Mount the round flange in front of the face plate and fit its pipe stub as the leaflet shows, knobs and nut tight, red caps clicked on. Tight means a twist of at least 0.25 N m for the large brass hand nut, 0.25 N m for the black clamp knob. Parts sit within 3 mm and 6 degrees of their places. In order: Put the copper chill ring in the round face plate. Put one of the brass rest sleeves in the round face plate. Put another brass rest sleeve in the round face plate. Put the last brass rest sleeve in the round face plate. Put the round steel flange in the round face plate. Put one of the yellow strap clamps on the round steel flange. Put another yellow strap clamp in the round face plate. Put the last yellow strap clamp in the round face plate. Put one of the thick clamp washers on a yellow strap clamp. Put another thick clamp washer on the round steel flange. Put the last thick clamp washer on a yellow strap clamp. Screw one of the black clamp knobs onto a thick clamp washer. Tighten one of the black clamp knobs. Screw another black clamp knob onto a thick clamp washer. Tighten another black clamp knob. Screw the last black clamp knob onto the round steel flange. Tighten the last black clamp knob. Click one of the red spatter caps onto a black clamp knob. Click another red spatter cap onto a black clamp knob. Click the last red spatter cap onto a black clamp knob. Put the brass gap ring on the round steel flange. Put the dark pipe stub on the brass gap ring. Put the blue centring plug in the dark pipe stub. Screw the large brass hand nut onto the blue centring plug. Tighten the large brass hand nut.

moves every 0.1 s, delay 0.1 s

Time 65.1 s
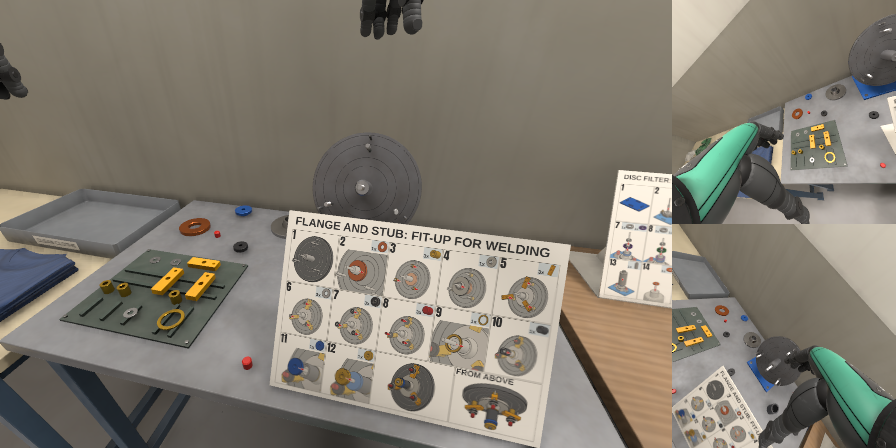C531 R514495341500600500478500598096t515488623i521606624m504606625r487607622l472604602e584492287 L420509317500600501521501402096t515512623i521394624m504394625r487393622l472396602e383508236 E488527

hold
R500496499 L500496499e500501504
R500489498e497498506 L501489499e500503511
R500480498e495495510 L501480498e501500516
R501475499e494489508 L500475499e503495517
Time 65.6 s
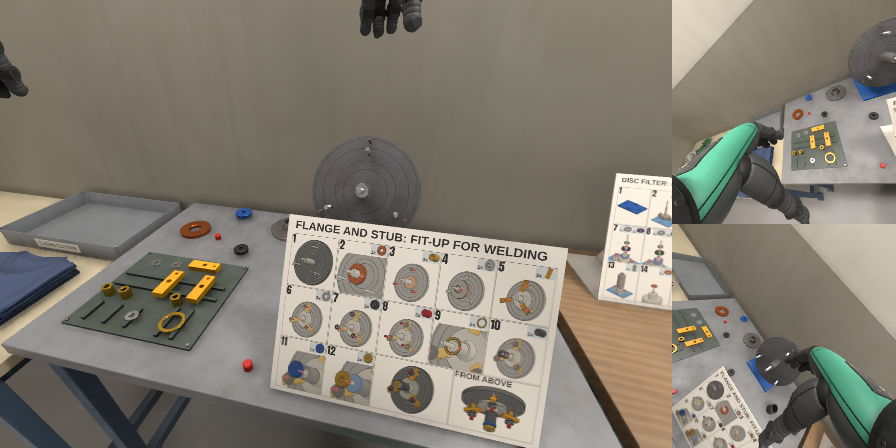C531 R513494342500600500478500598096t515488623i521606624m504606625r487607622l472604602e582495290 L420508318500600501521501402096t515512623i521394624m504394625r487393622l472396602e383512241 E488527

R501473499e494484505 L500473500e505492516
R500475500e495483503 L500475500e505491514
R499478501e496482502 L500478500e505489511
R499480501e497484502 L500480501e505491511
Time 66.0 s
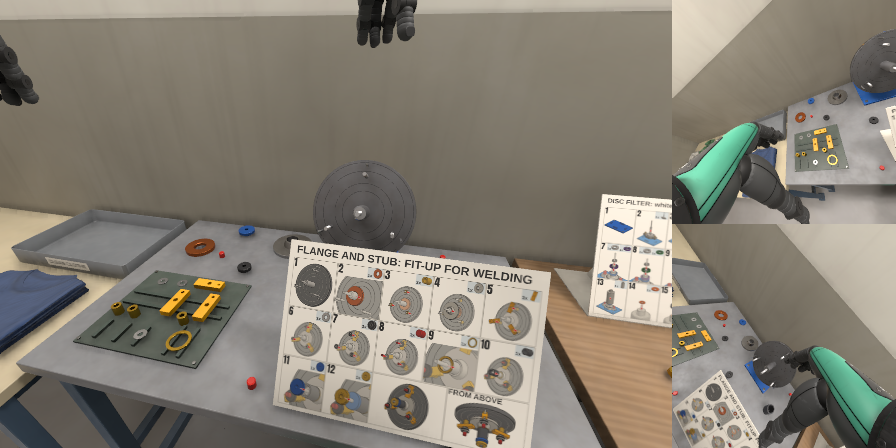C529 R513494345500600500478500598096t515488623i521606624m504606625r487607622l472604602e579498295 L419508321500600501522501402096t515512623i521394624m504394625r487393622l472396602e385519250 E488527

R500484502e499487503 L500484502e505494512
R500491502e501492504 L500491502e504500511
Re501498503 Le503504508
hold
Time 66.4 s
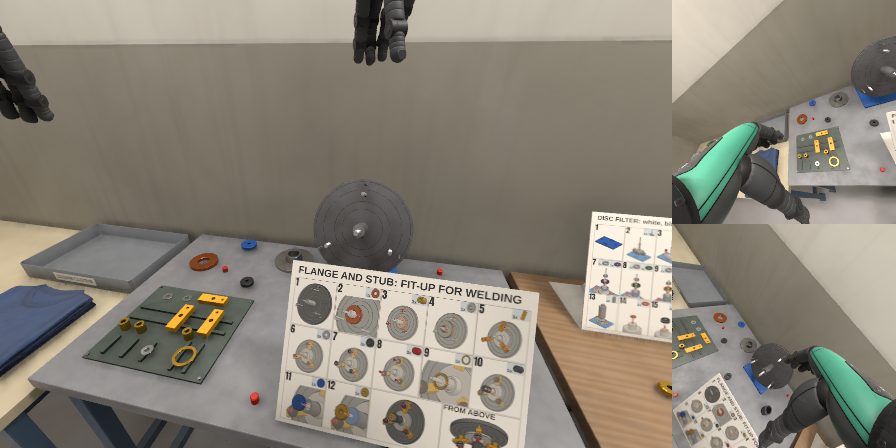C528 R512497348500600500478500597096t515488623i521606624m504606625r487607622l472604602e578502298 L418511323500600501522501402096t515512623i521394624m504394625r487393622l472396602e386526256 E488527

L500501500
hold
hold
B502501497
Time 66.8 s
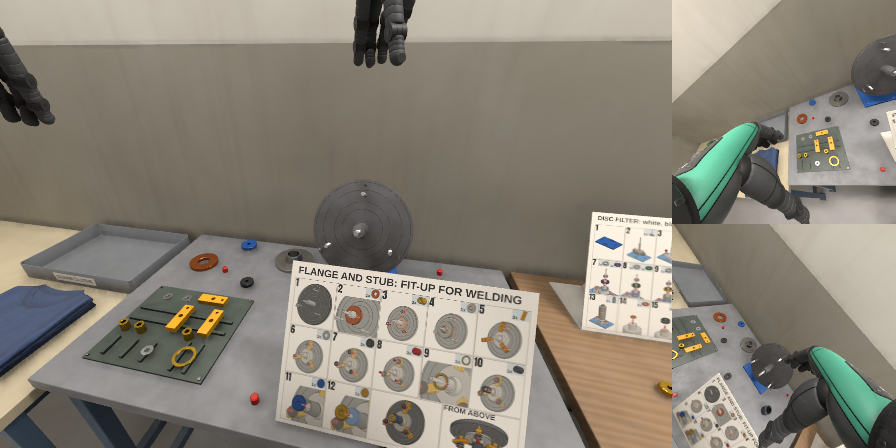C528 R512497347500600500478500598096t515488623i521606624m504606625r487607622l472604602e578502298 L418511323500600500522500402096t515512623i521394624m504394625r487393622l472396602e386526256 E488527

B507502491
R500500501 B513504481
B520506472
B527509463
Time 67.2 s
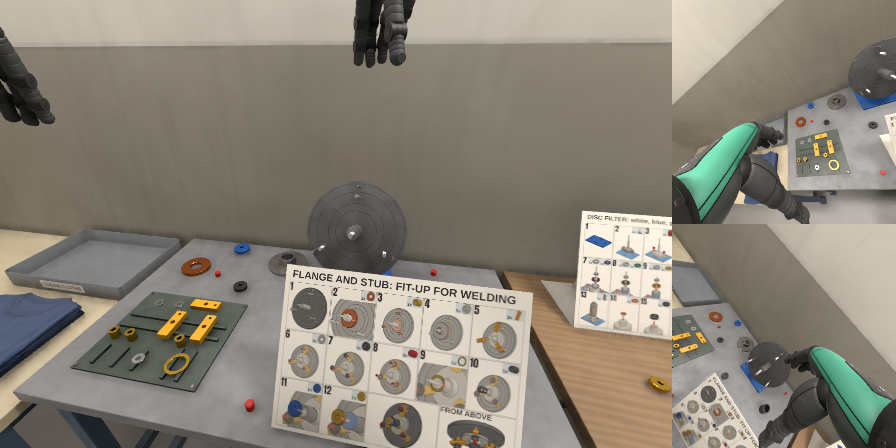C528 R512496347500600500478500598096t515488623i521606624m504606625r487607622l472604602e578502299 L419511323500600501522501402096t515512623i521394624m504394625r487393622l472396602e386526257 E488527

B532510456
B535511451
B538511448
B539511446
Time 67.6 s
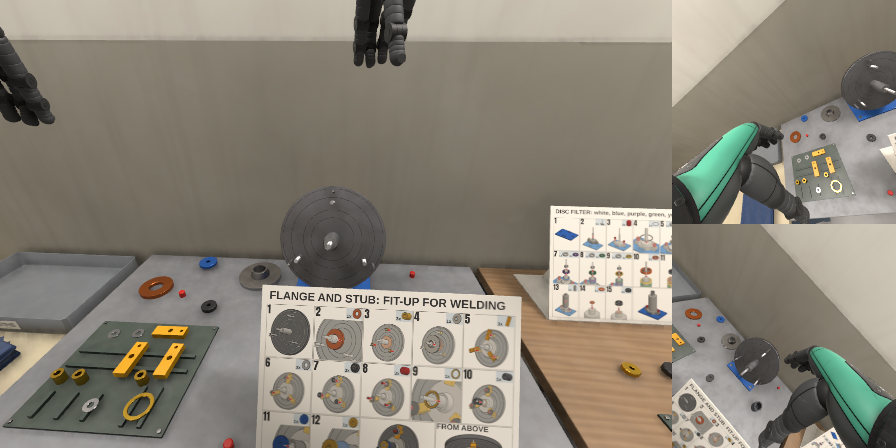C528 R512497348500600500478500598096t515488623i521606624m504606625r487607622l472604602e579502298 L418511323500600501522500402096t515512623i521394624m504394625r487393622l472396602e387526256 E488527

B539511445
B538511448
B535510452
B530509458
